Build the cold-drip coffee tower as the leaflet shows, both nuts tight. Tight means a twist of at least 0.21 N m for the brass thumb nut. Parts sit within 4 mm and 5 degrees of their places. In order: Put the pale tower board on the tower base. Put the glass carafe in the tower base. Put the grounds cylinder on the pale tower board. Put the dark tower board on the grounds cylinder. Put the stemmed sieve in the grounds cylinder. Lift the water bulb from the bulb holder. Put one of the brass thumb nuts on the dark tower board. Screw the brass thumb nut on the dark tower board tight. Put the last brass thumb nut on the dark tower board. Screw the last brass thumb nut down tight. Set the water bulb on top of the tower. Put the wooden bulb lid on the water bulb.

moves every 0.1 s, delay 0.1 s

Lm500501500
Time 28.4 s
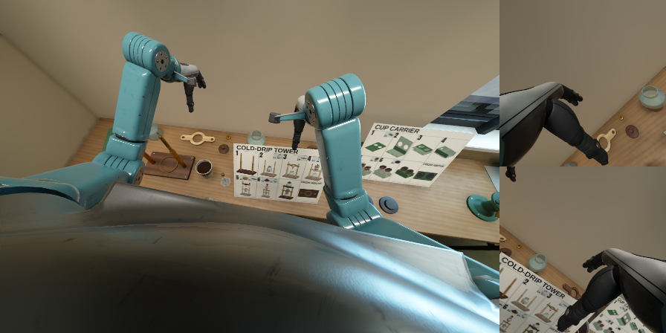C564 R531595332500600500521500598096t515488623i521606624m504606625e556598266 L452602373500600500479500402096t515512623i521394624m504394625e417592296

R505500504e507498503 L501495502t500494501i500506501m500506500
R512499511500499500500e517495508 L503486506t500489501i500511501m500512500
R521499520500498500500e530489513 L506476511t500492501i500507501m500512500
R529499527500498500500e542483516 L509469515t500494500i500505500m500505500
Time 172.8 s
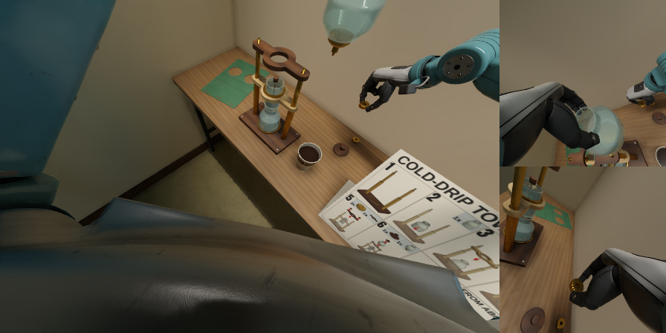C564 R588593354500600500480500598013t515526624i515564625m507545565e620537264 L547522356500600500452500412049t515488625i521424625m504423625e471499310

B524531537
Lt502480497 B515520524
B506508510
hold
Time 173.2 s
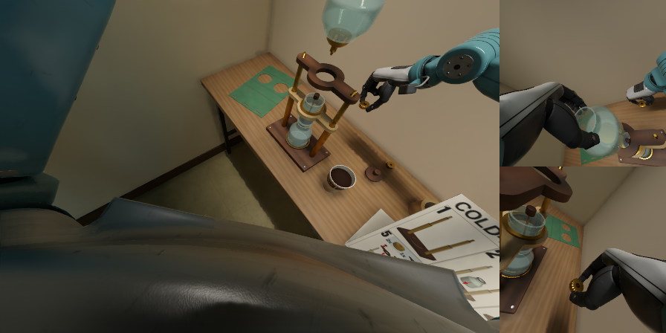C564 R588593354500600499480501598013t515526624i515564625m507545565e621537264 L547522356500600499452499413049t515488625i521424625m504423625e471499310

hold
hold
hold
hold
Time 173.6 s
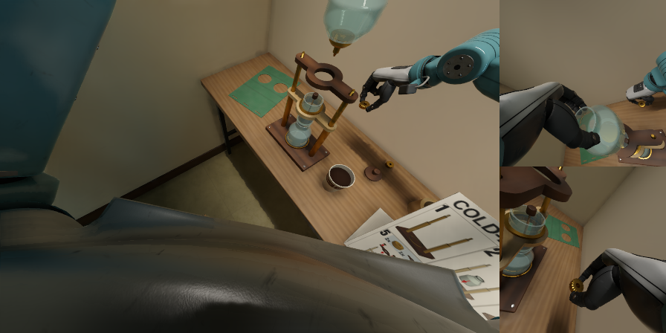C564 R588593354500600500480500598013t515526624i515564625m507545565e621537264 L547522356500600500452499412049t515488625i521424625m504423625e471499310

hold
hold
hold
R496489497500504500500 L490500500
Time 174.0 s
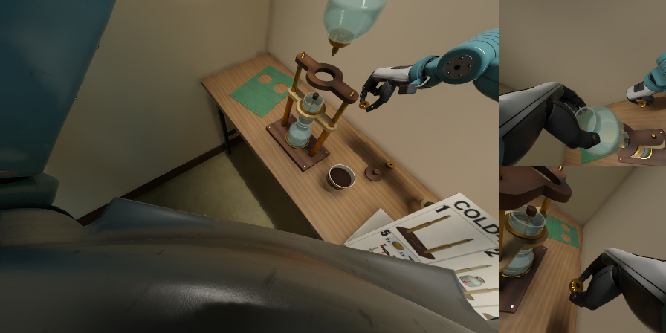C564 R588593354500600500480500598013t515526624i515564625m507545565e620537264 L547522356500600500452500412049t515488625i521424625m504423625e471499310

R491478493500508500500 L479501500e471497511
R484466489500513500500 L466506500e458497516
R479460485500516500500t500506498i501493498m500500501 L459512500e452501517
R476455482500518500500t500506499 L457519500e448508516
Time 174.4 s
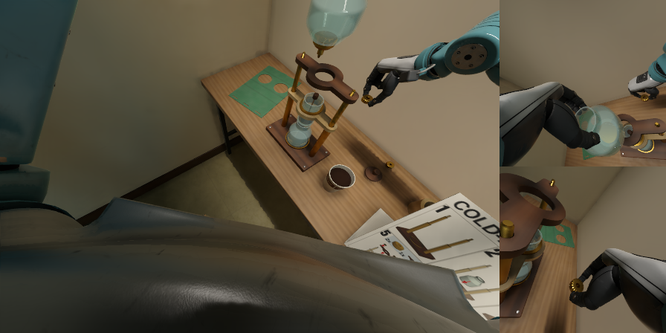C564 R582580350499600500497500600013t515527624i515564625m507545565e621531263 L535525356500600500452500412049t515488625i521424625m504423625e455498316

R475453481499519500500t500507499i501492498 L457524499e449511513
R472453480499519500500t500508498i501492498m500500499 L458528498e451514510
R470458479499518500500t500510498i501491498m500500498 L461529498e456513506
R469472481499515500500t501511497i502490497 L469526498e465514504
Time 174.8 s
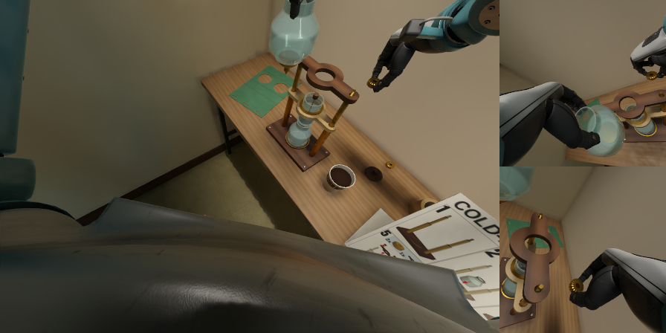C564 R571561342499600501524499597013t515527624i515564625m507545564e618522267 L517537355500600500452500412049t515488625i521424625m504423625e435504321

R472487485499512500500t501512497i502488496 L477520497e474512502
R477498489499509500500 L484515497e481507500
R482503492500506500500i502489497m500501499 L488511497500500500500
R488503495500504500500t501508498i501492498 L492506497
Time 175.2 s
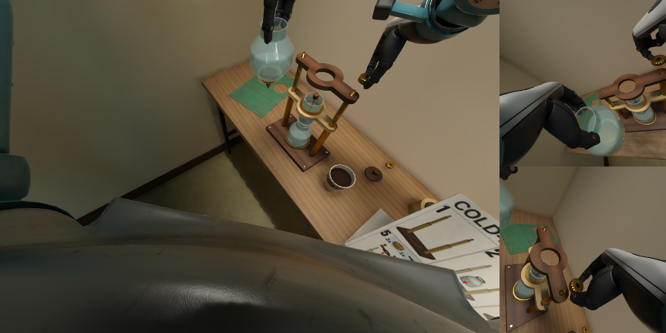C564 R561559337499600501537500593012t515527624i515563625m507545563e613518273 L509544354500600500452500412049t515488625i521424625m504423625e426507321

R493503497t500505499i500495499 L495504497
R497502499499501500500m500499502
R499501499i501495499 L500500499
Rt501505499
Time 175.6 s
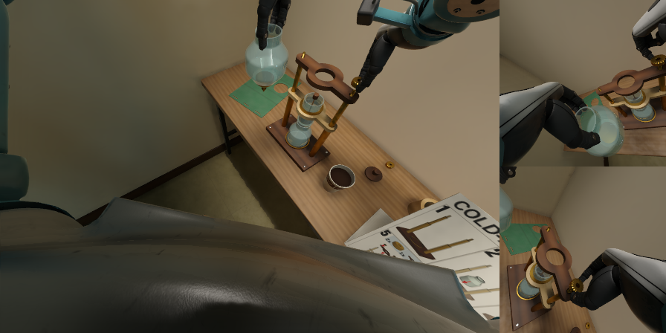C564 R559560336499600500539500592013t515527624i515564625m507544564e612518274 L508546354500600500452500413049t515488625i521424625m504423625e424508321

hold
hold
hold
R500501500
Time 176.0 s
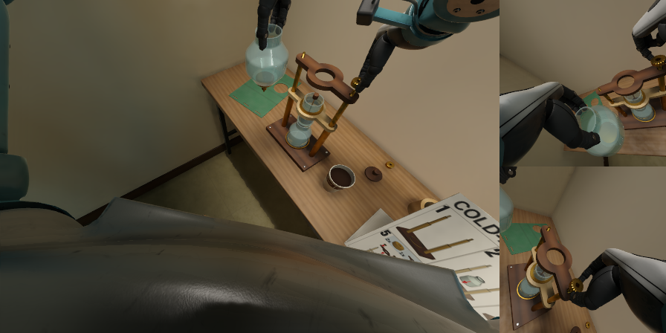C564 R559560336499600500539500592013t515527624i515564626m507544565e612518274 L508546354500600500452500413049t515488625i521424625m504423625e424508321

R501502499m499500501
R502503499500500501500
R501503499
R500503500
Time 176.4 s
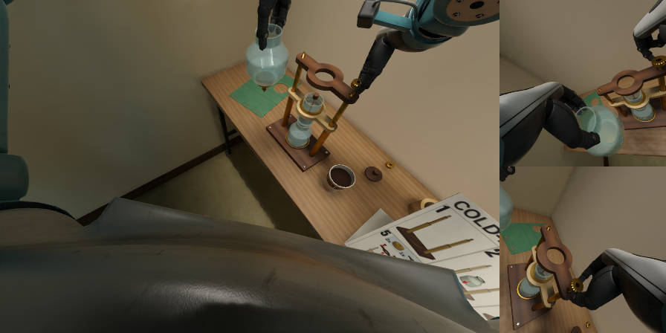C564 R559561336498600500539501592013t515527624i515564626m506544565e612519274 L508546354500600500452500413049t515488625i521424625m504423625e424508321

R500503500
R500504500
R500504500
R500504500
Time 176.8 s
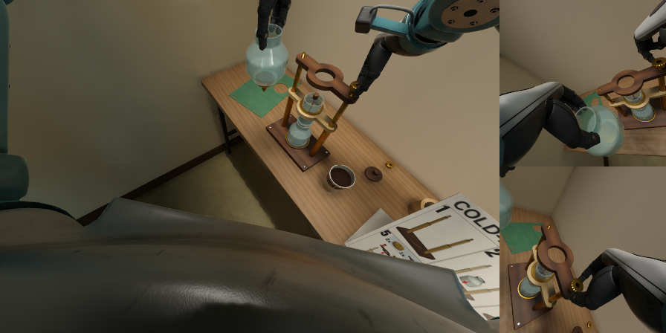C564 R559562336498600500539501592013t515527624i516564626m506544565e612520274 L508546354500600500452500413049t515488625i521424625m504423625e424508321

R500504500
R500504500
R500504499
R499503499
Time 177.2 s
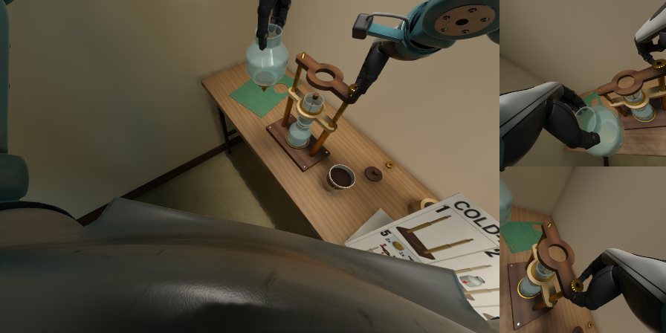C564 R559564336499600500539500592013t515527624i515564626m506544565e613521274 L508546354500600500452500413049t515488625i521424625m504423625e424508321

Ri501493498
R499501500
Rt501506499i501492498
Rt501508499i501491498m500500499 Lt500480497m501507499
Rt501506499i501493499
Rt500502500i500498500
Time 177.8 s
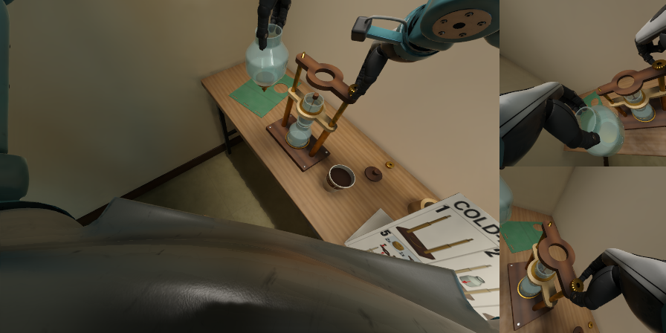C564 R559564336498600500539500592012t515527624i515564626m506544565e613521274 L508546354500600500452500413049t515488625i521424625m504423625e424508321

Rt500499500i500501500m500500501
Rt500498500
Rt500498500i500502500
Rt500497500i500502500
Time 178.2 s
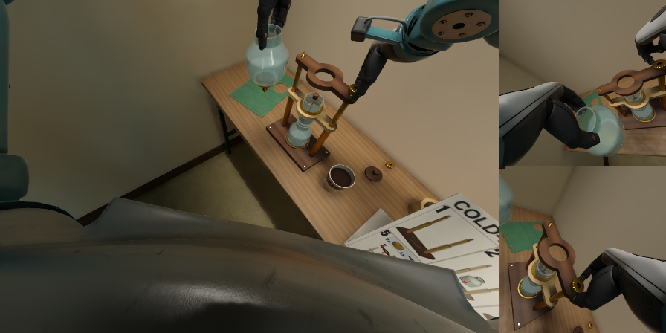C564 R559565336498600500539501592015t514525624i515566626m506544565e613521274 L508546354500600500452500413049t515488625i521424625m505423625e424508321

Rt500494500i500507500m500500501
Rt501492500i500509500m500499505
Rt501494500
Rm500500506
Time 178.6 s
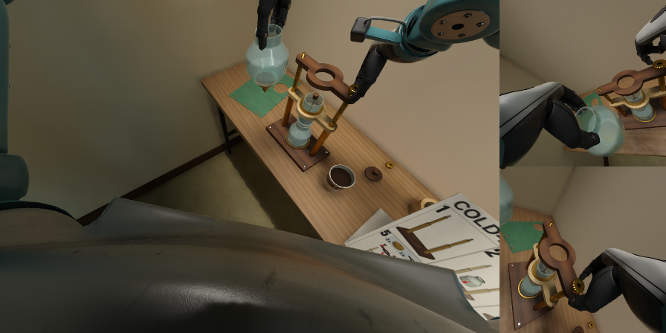C564 R559565336498600500539501592026t515518624i515575626m506543569e613521274 L508546354500600500452500413049t515488625i521424625m505423625e424508321

Rt500499500m500500504
Rm500500503
R500500497
R497500482500500499500
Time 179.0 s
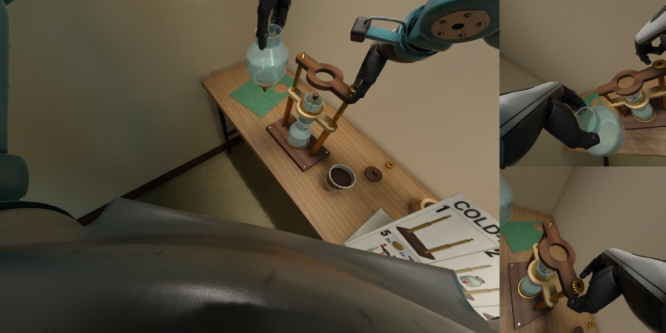C564 R559565336498600500539501592028t515517624i515576626m506543574e613521274 L508546354500600500452500413049t515488625i521424625m505423625e424508321

R494500467500501498500
R495500468
R496501476i501490499
R493500487i502487499e500495499
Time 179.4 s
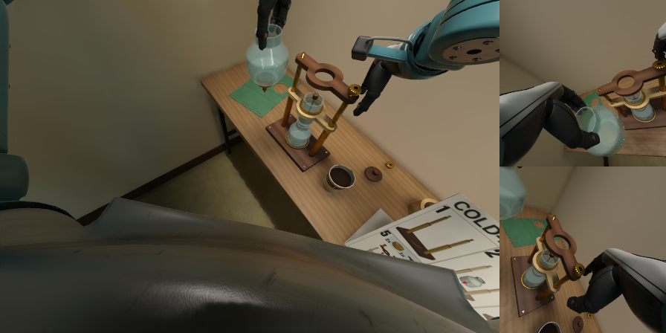C564 R557565325500600501541499591030t515517624i514581626m506543574e614521272 L508546354500600500452500413049t515488625i521424625m505423625e424508321

R491500498i502491499
R491500508i500499500
R492500515i500502501
R492500520i500506501
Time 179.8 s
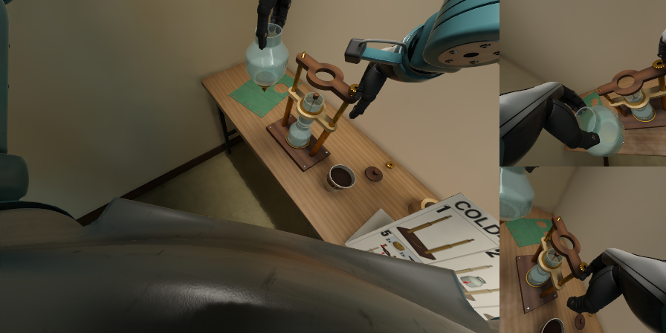C564 R554564326500600500540500592023t515517624i515567624m506543574e612519275 L508545354500600500452500413049t515488625i521424625m505423625e424508322

R494501525i500511501
R499502525i499516502 Lt502480497m500508498
R505502519500500500500i498519502
R508501508i498514501
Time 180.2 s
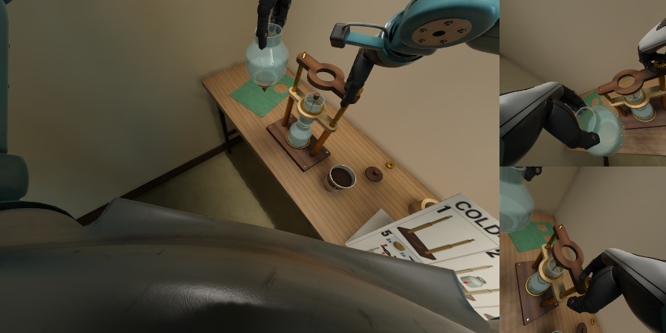C564 R553564334500600500540500592029t515517624i515579626m506543574e609520278 L508545353500600500452500413049t515488625i521424625m504423625e424508321

R507500498i500501500
R508500490i500495500
R508500484
R508500479i500495500
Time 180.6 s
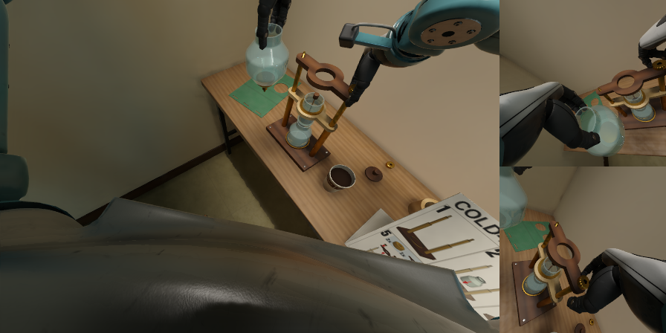C564 R556564332500600501540499592032t515517624i515584626m506543574e612520275 L508545353500600500452500413049t515488625i521424625m504423625e424508321

R505500476i500491499
R500500478i501485499
R495500483i502482499
R491500494i502487499e498495502
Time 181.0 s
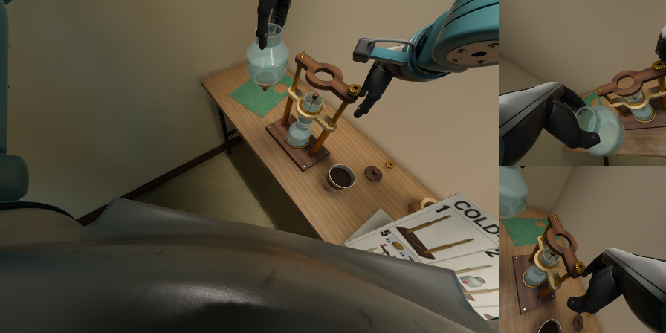C564 R557564324500600501540499592027t515517624i515575625m506543574e615520272 L508545354500600500452500413049t515488625i521424625m504423625e424508322

R491500504i500498500
R492500512i500504501
R492500518i500505501
R493500523i500509501
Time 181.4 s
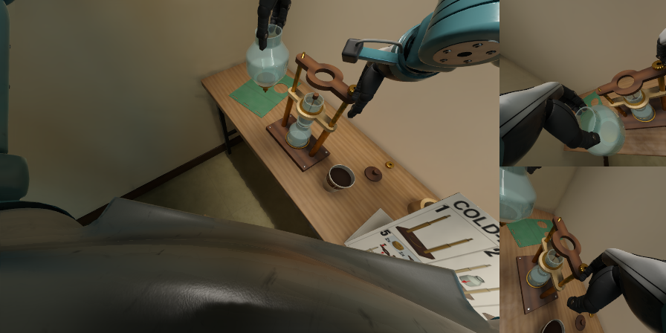C564 R554565327500600500540500592022t515517624i516565624m506543574e611520276 L508545354500600500452500413049t516488625i521424625m504423625e424508322

R497501525i499514502
R503502521i499518502
R507502513i498518501
R507500502i499506500
